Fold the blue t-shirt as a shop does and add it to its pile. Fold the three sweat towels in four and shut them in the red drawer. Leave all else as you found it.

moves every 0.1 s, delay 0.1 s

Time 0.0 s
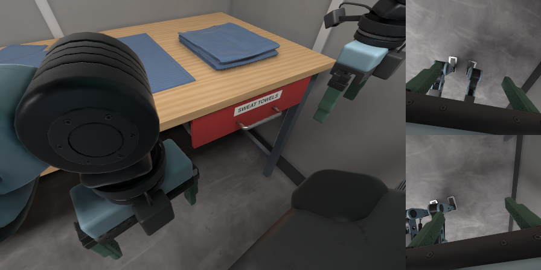C546 R568562329500600500580500560110e632536297 L483574277499600500580500561110e413530246 E463546

hold
E510495
E534481
E568463
E600445
E621434
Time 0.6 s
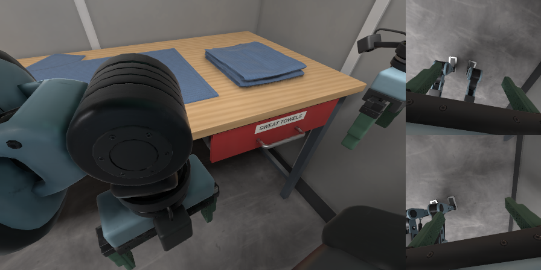C539 R589565309500600500592500540110e644539264 L494577278500600500591500541110e419532264 E476539

E627430
E617436
E590451
E554471
hold
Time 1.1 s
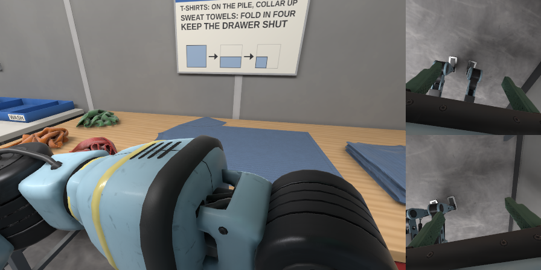C521 R618571247500600500599500485110e640545180 L521584272500600501599500485110e450539300 E508521

hold
hold
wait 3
E499497
E495479
E489452
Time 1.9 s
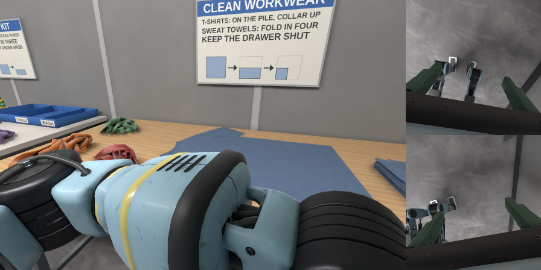C520 R619572244500600500598500482110e639546175 L522584272500600501598500483110e452540301 E510520

E484427
E482420
E485435
hold
hold
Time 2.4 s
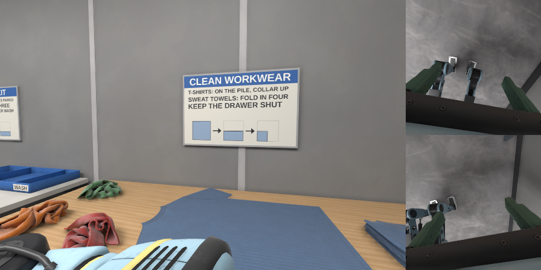C500 R617579254500600500599500490110e642553188 L519592274500600500600500490110e446547298 E505500

hold
hold
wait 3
R500499500 L500499500
R500496500e501500501 L500496500e500499499
R500491500e501498502 L500491500e501496498
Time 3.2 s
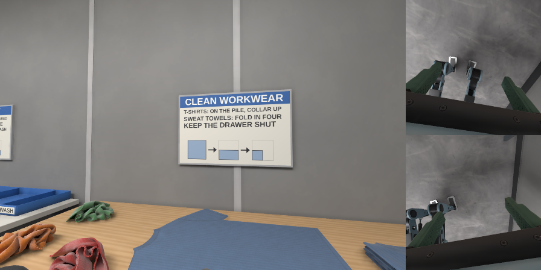C498 R617580255500600500600500490110e643554189 L518592275500600500600500491110e446548298 E505498

R500487500e501493502 L500487499e501493497
R500485499500500500500e501490502 L500484499e500490497
R500480500e501485501 L500481500e500486496
R500477500e501483503 L500478500501500500500e500483496
R500476500e501484504 L500475500e500482496
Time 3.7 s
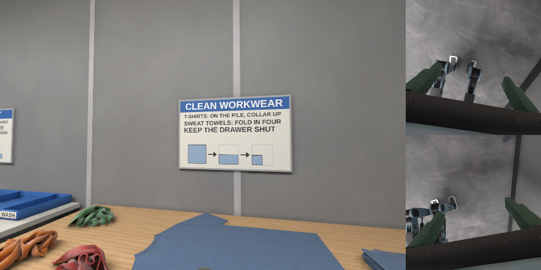C498 R617580258500600500600500491110e644557194 L518592277500600501600500491110e446550299 E505498

R500478500e501485503 L500478500e500484496
R500479500e500483502 L500479501e500483496
R500480500e500482501 L500480501e500482497
R500483500e500484500 L500483500e500485497
R500486500e500486500 L500486500e499487497
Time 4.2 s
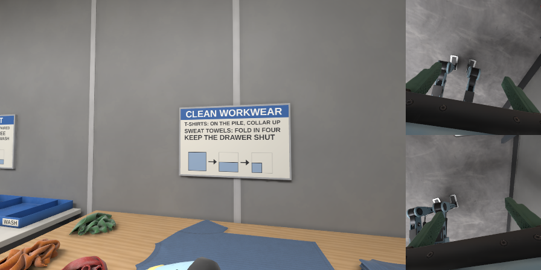C498 R617578261500600500600500491110e644558198 L519591280500600501600500491110e446551300 E505498

R500484500501500500500e500485500 L500484500e500485497
R500482500e500484500 L500482500e500484497
R500482500e500483501 L500482500e500484497
R500481500e500482501 L500482500e500483497
R500481500e500481501 L500481500e500483497
